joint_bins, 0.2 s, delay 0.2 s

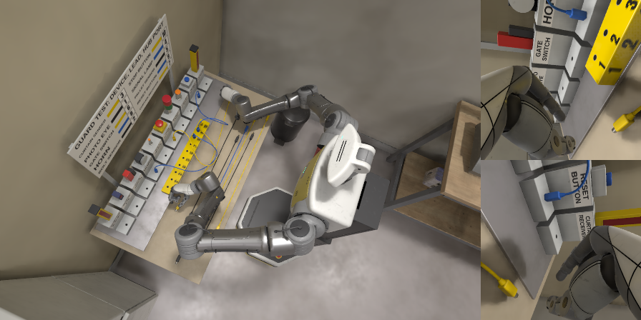R joints 20 46 -46 96 -11 -77 41, 626 -441 98, 5 -68 -73, 100 1 6, 13, tips 15 30 134, 17 71 136, 7 47 80, -11 44 71. L joints 70 40 -113 107 24 -97 94, 605 249 110, 3 68 -73, -100 -2 -6, 13, tips 15 -30 135, 16 -71 136, 7 -47 80, -11 -44 71. Torso joints 871. Base. Camera 341 439 1580, 4 -34 -94, -91 -40 10

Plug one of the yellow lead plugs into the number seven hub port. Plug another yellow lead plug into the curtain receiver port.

128 127 127 127 127 128 128 32 128 128 128 128 128 128 128 128 128 128 128 128 127 128 128 126 127 129 128 32 128 128 128 128 128 128 128 128 128 128 128 128 128 128 128 128
